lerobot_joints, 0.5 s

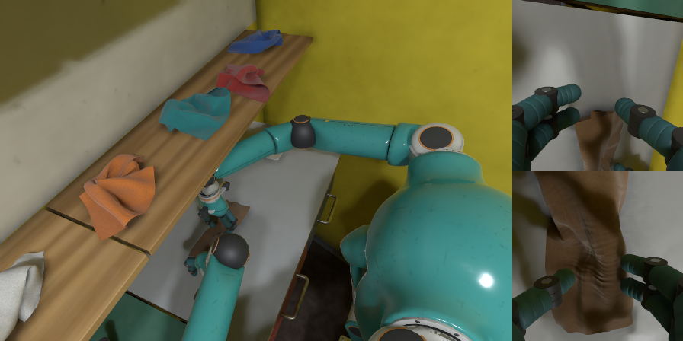R joints 94 28 -67 67 82 -91 -121, 552 -19 876, -3 1 -100, -100 2 3, 39, tips 0 -29 145, 12 28 146, -12 28 146. L joints 75 59 -56 125 -127 91 78, 496 154 920, 48 0 -87, 87 0 48, 30, tips 0 24 145, 12 -22 146, -12 -23 146. Torso joints 452. Base. Camera 173 393 1659, 34 -61 -71, -91 -42 -7
{"right_j1.pos": 94.0, "right_j2.pos": 27.9, "right_j3.pos": -67.3, "right_j4.pos": 67.1, "right_j5.pos": 82.3, "right_j6.pos": -90.5, "right_j7.pos": -121.3, "right_grip.pos": 31, "right_thumb_x.pos": 0.0, "right_thumb_y.pos": -28.7, "right_thumb_z.pos": 145.4, "right_index_x.pos": 11.5, "right_index_y.pos": 27.8, "right_index_z.pos": 146.5, "right_middle_x.pos": -11.5, "right_middle_y.pos": 27.8, "right_middle_z.pos": 146.3, "left_j1.pos": 75.1, "left_j2.pos": 58.7, "left_j3.pos": -55.6, "left_j4.pos": 124.6, "left_j5.pos": -126.9, "left_j6.pos": 90.7, "left_j7.pos": 77.8, "left_grip.pos": 24, "left_thumb_x.pos": 0.0, "left_thumb_y.pos": 23.9, "left_thumb_z.pos": 145.3, "left_index_x.pos": 11.5, "left_index_y.pos": -22.4, "left_index_z.pos": 146.3, "left_middle_x.pos": -11.5, "left_middle_y.pos": -23.4, "left_middle_z.pos": 146.3, "t1.pos": 451.7, "forward.pos": 0.0, "left.pos": 0.0, "turn_left.pos": 0.0}

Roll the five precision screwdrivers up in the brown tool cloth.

{"right_j1.pos": 96.0, "right_j2.pos": 20.9, "right_j3.pos": -67.4, "right_j4.pos": 52.0, "right_j5.pos": 83.0, "right_j6.pos": -90.5, "right_j7.pos": -130.0, "right_grip.pos": 24, "right_thumb_x.pos": 0.0, "right_thumb_y.pos": -23.3, "right_thumb_z.pos": 145.0, "right_index_x.pos": 11.5, "right_index_y.pos": 22.9, "right_index_z.pos": 145.8, "right_middle_x.pos": -11.5, "right_middle_y.pos": 23.4, "right_middle_z.pos": 145.6, "left_j1.pos": 75.1, "left_j2.pos": 58.7, "left_j3.pos": -55.7, "left_j4.pos": 124.6, "left_j5.pos": -126.9, "left_j6.pos": 90.7, "left_j7.pos": 77.8, "left_grip.pos": 24, "left_thumb_x.pos": 0.0, "left_thumb_y.pos": 23.5, "left_thumb_z.pos": 145.9, "left_index_x.pos": 11.5, "left_index_y.pos": -22.9, "left_index_z.pos": 146.0, "left_middle_x.pos": -11.5, "left_middle_y.pos": -23.7, "left_middle_z.pos": 146.4, "t1.pos": 451.7, "forward.pos": 0.2, "left.pos": 0.0, "turn_left.pos": 0.0}
